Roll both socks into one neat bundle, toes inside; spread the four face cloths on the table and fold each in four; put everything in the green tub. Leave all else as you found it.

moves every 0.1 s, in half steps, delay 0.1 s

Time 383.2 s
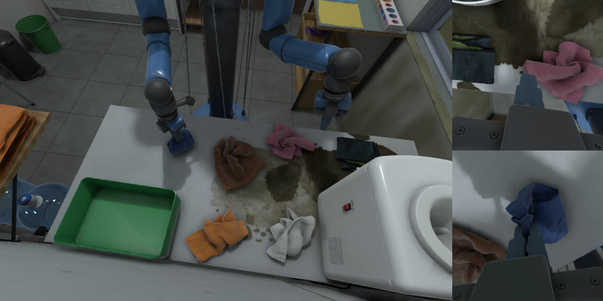C563 R459675350506600494427509568008e442620433 L589651347514597480407520531000e547621427

R489502518495494495500
R486502521495494493500
R484502524494494491500
R484502524492492491500
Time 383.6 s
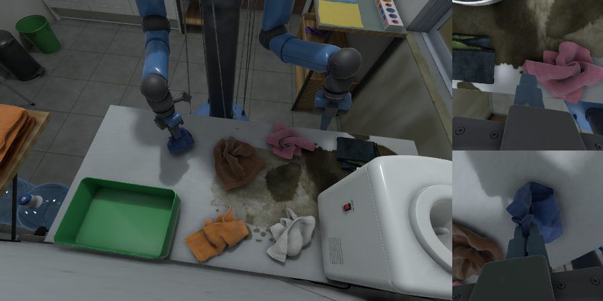C563 R457675354510599491425514565008e441621438 L589651347514597480407520531000e547621427

R484504524492492491500
R486506523492492491500
R486508521492494491500
R485510519492496489500
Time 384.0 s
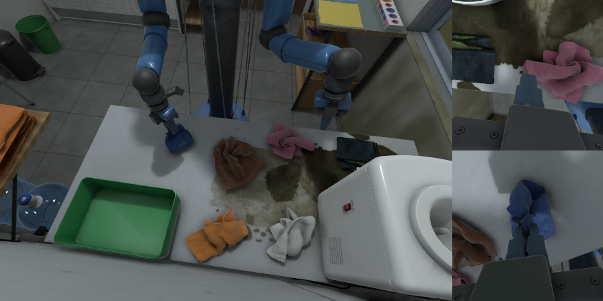C563 R454676359518597486423523559008e440621447 L589651347514597480407520531000e547621427

R485514517494498489500
R485518517494498489500
R487518515492496489500
R487518517492498491500
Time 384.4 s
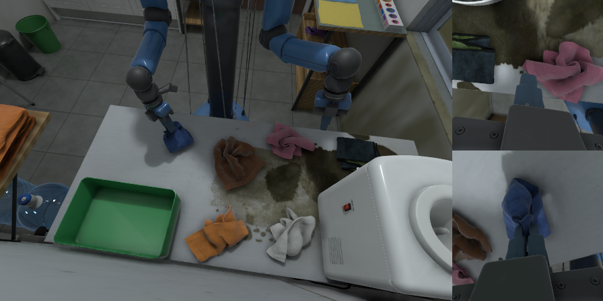C563 R450679363526595481424532556008e441621454 L589651347514597480407520531000e547621427

R489520514492498491500
R490522512492498489500
R493524507494500491500
R495526503495500493500
